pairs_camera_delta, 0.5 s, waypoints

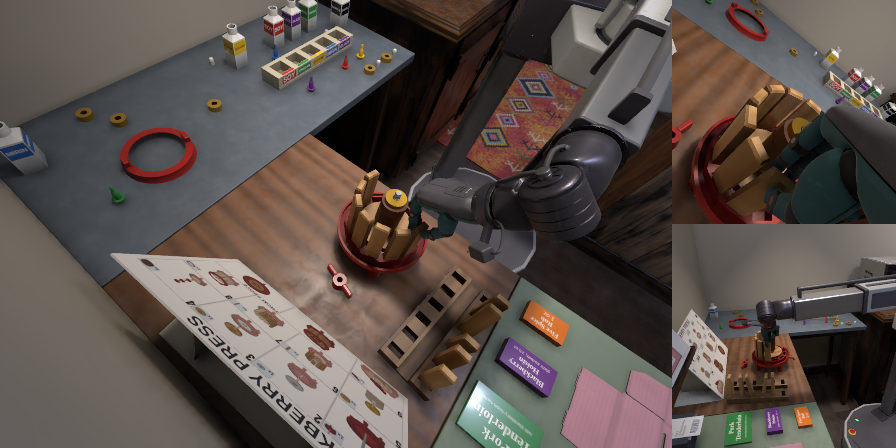R 152 7 579, -12 51 85, -62 -71 33, 8, tips 16 36 121, 24 60 122, 7 59 122, -8 30 73, -16 30 63. Base. Camera 641, 10 -52 -85

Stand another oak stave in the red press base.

position x=+1 y=-3 z=-6 grip=+5 thumb thumb_x=+0 thumb_y=-3 thumb_z=+0 index index_x=+0 index_y=+3 index_z=+0 middle middle_x=+0 middle_y=+3 middle_z=+0 ring ring_x=+0 ring_y=+0 ring_z=+0 little little_x=+1 little_y=+0 little_z=+0 | base forward=+0 left=+0 turn_left=+0.0
